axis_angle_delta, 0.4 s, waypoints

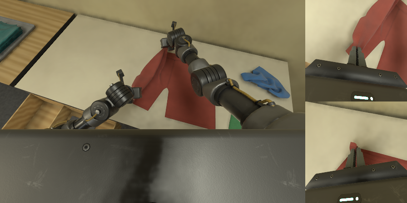R 793 -94 246, 60 12 -79, 19 -98 0, 6. L 425 97 290, 52 -8 -85, -1 -100 9, 4. Base. Head 0 66. Camera 110 0 876, 41 0 -91, 0 -100 0

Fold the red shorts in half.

right position: -0.9 -2.6 1.3; rotation: 0.02 0.07 -1.00 0.7; gripper: 0.7
left position: -0.9 -3.1 1.2; gripper: 0.0
base: 0.0 0.0 0.0
head: 0.1 -0.1
